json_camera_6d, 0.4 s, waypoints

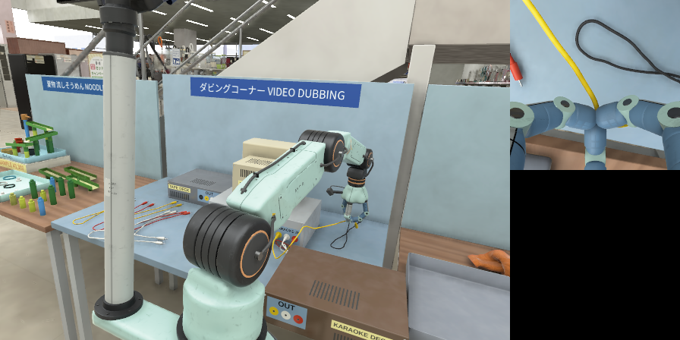R 366 194 1153, -1 95 32, 63 -24 74, 0, tips 0 -7 133, 8 5 133, -7 4 134. Base. Camera 622, 4 -96 -29
{"arm": {"position": [0.366, 0.194, 1.153], "rotation": [-0.780, -0.209, 0.590, 0.626, -0.244, 0.741], "gripper": 0.000, "thumb": [0.000, -0.007, 0.133], "index": [0.008, 0.005, 0.133], "middle": [-0.007, 0.004, 0.134]}, "base": [0.000, 0.000, 0.000]}

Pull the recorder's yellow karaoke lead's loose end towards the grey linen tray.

{"arm": {"position": [0.388, 0.186, 1.190], "rotation": [-0.780, -0.217, 0.587, 0.619, -0.403, 0.674], "gripper": 0.000, "thumb": [0.000, -0.001, 0.128], "index": [-0.002, -0.001, 0.126], "middle": [0.003, -0.001, 0.126]}, "base": [0.000, 0.000, 0.000]}
